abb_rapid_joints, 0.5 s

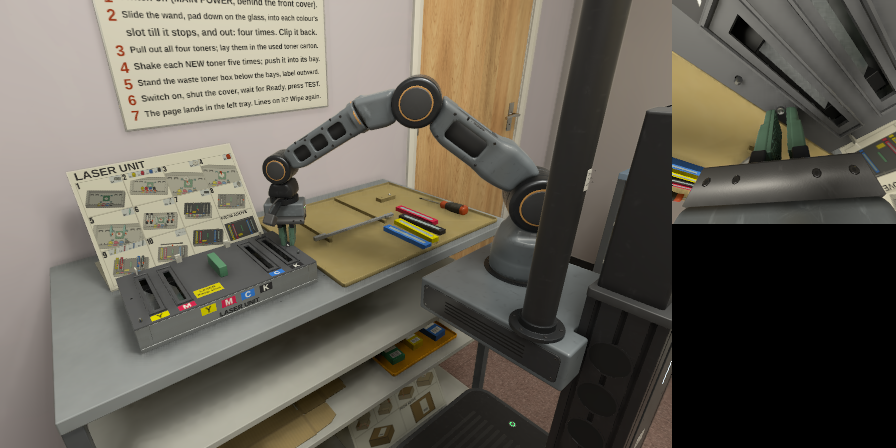R joints -39 45 76 0 59 -102, 489 349 73, 0 0 -100, 62 78 0, 11. Torso joints 496. Base. Camera -294 763 495, 74 -54 -40, -60 -80 -4
MoveAbsJ [-39.1,45.1,76.3,0.1,58.7,-102.4], vmax, fine, tool0;
g_MoveTo 10.8;
Set_torso [495.8];
Set_base [0.0,0.0,0.0];

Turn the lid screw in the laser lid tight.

MoveAbsJ [-40.0,46.5,74.2,-0.1,59.5,-138.1], vmax, fine, tool0;
g_MoveTo 0.0;
